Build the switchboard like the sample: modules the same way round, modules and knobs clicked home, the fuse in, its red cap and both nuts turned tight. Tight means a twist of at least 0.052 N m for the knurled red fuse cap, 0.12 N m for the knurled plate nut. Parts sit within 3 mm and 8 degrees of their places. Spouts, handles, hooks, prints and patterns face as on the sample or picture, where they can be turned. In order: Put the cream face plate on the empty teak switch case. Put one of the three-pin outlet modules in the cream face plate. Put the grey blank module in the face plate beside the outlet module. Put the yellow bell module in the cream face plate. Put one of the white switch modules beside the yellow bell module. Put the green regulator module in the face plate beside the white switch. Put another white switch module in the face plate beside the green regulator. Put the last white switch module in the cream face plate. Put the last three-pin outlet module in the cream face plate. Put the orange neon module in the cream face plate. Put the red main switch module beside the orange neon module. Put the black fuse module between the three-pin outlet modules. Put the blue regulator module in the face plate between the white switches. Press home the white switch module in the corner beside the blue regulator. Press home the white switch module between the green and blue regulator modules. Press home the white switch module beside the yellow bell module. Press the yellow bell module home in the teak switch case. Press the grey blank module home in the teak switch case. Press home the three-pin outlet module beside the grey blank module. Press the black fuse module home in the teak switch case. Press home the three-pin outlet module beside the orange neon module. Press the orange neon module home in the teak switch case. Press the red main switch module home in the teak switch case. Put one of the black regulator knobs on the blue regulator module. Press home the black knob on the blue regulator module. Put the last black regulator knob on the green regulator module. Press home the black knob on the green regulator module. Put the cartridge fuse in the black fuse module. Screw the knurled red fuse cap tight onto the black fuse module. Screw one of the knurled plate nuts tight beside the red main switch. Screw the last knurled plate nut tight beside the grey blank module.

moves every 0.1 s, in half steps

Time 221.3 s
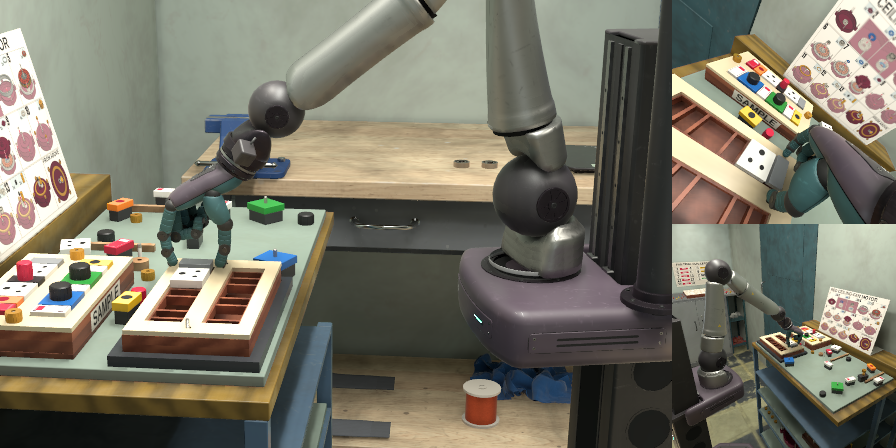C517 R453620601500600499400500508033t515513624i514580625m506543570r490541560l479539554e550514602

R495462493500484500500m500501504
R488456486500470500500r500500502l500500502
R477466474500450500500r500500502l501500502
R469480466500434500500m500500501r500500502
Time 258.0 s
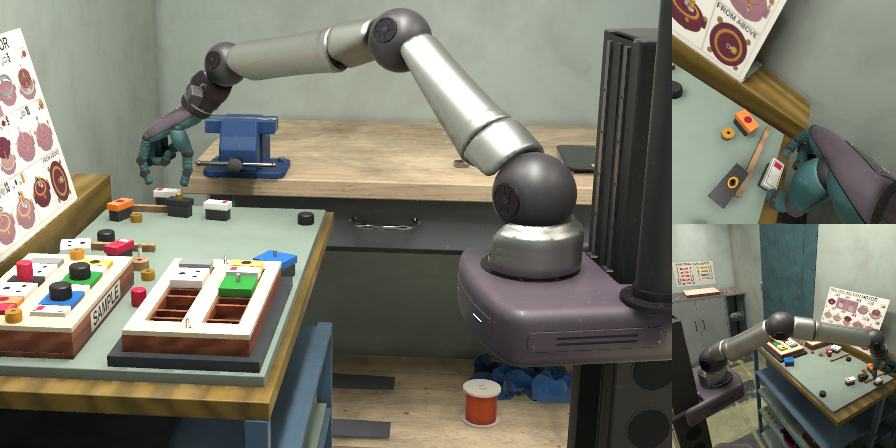C517 R425622717500600500402500517033t515514624i515580625m507544574r490541566l478540559e526554669

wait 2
R501502499
R501510499
R501518499
R503524497t500505500i500495500
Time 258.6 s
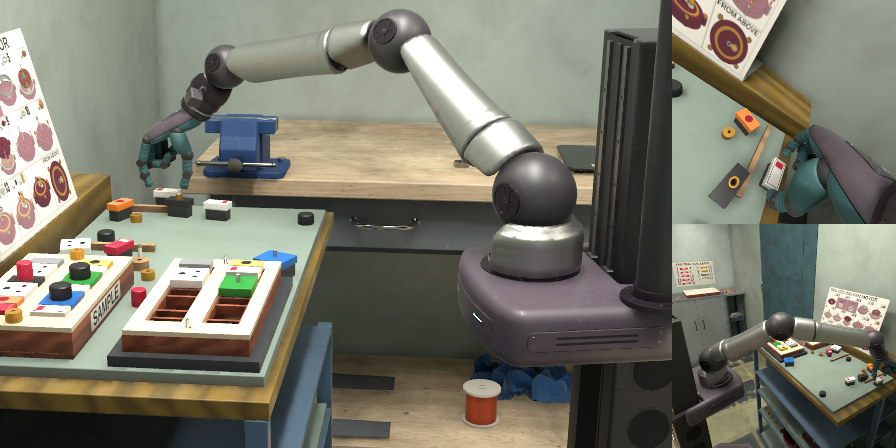C517 R425624717500600500402500517033t515514624i515580625m507544574r490541566l478540559e526554669

R504518498
R504512498t500505500i500495500
Rt500504500i500496500
R501500499t499500500i501500500
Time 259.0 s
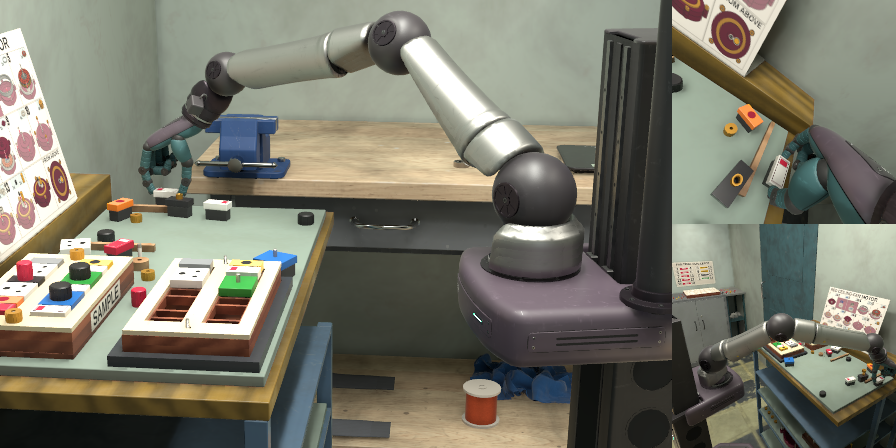C517 R425626717500600500402500517027t515518624i515575625m507544574r490541566l478540559e526555670

Rt500506499i501494499m500500499r500500499
Rt501513498i502487498m500500497r500500497l501500498
Rt501517497i501483497
Rm500500497r500500497l501501497
R503494497t501518496i501483496m500500497r500500497
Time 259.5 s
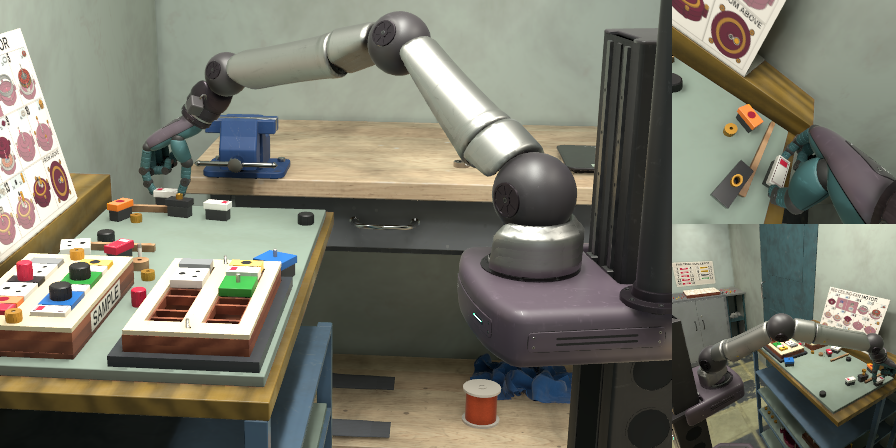C517 R425626716500600500402500517024t515519624i515573625m507544571r490541562l479540557e526555670

R503484497m500500497l500500498
R504462493m500500497r500500497l500500498
R505436486m500500497l500500498
R511418467m500500497r500500497l500501498
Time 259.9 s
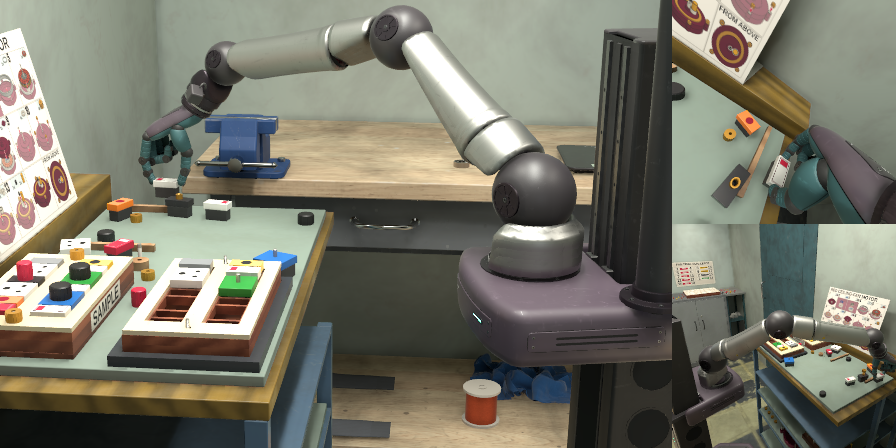C517 R425620715500600500402500517024t515520624i514573625m507544567r490541559l479540554e527553668

R520414440
R528424412m500500497r500501498l500501498
R536446392500498500500
R539468379
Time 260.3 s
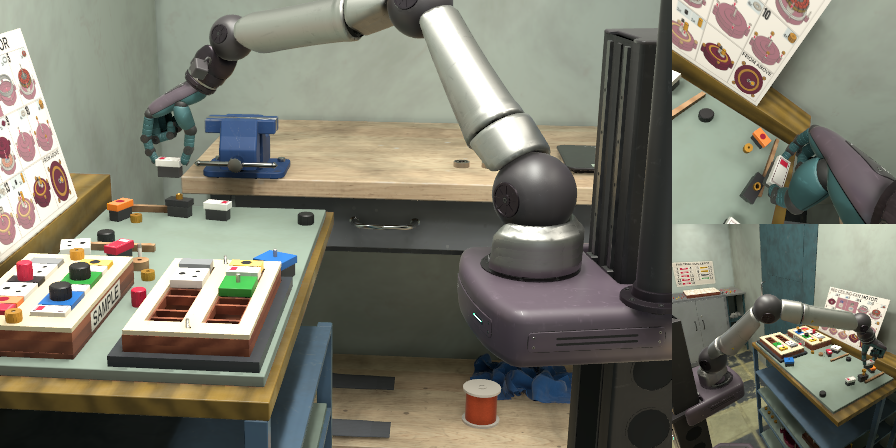C517 R429608701500600500401500517024t515520624i514573625m507544564r491541557l478542552e533539661

R540486372i503483497m500501499r499501499l500500499
R542494370500498500500
R542498370500496500500
R542498370e542448436
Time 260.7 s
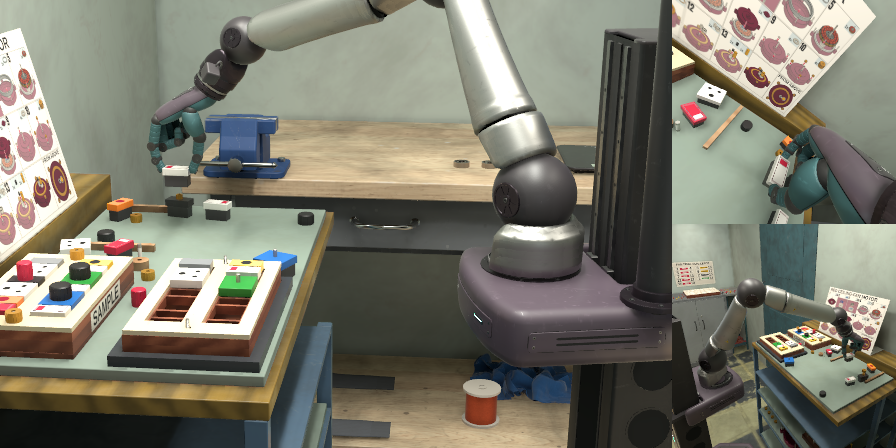C517 R436607679499600500401499516024t515520624i515574625m507545563r490542556l478541551e541527649

R542498370e541454434
R542498370499498499500
R542500370
R542500370499496499500
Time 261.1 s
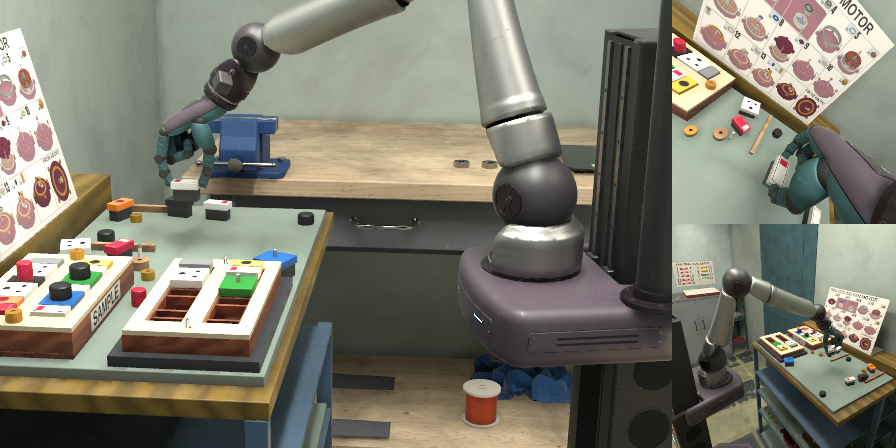C517 R443607657500600500401500515024t515520624i515574625m507545563r490542556l478541551e548519637

R540498372
R540498372
R540498372500498500500
R542498373500498500500
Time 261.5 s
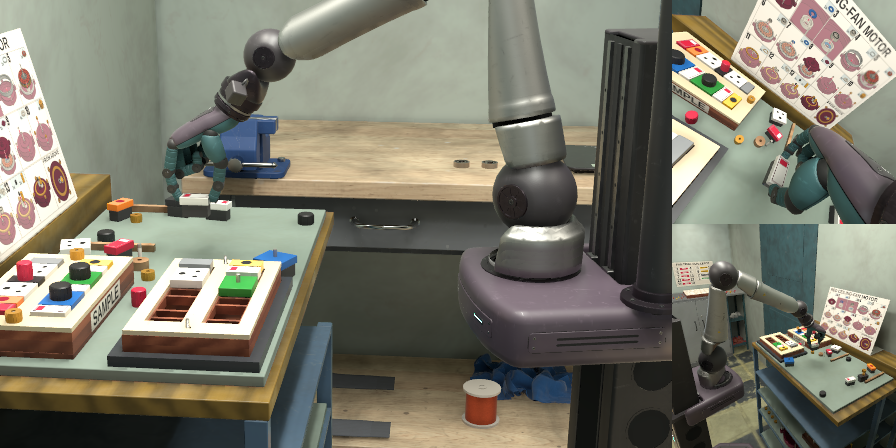C517 R449607635500600500401500513024t515520624i515574625m507545563r490542556l478541551e554515624

R542498373500496500500
R542498373
R540500372
R540500372500498500500
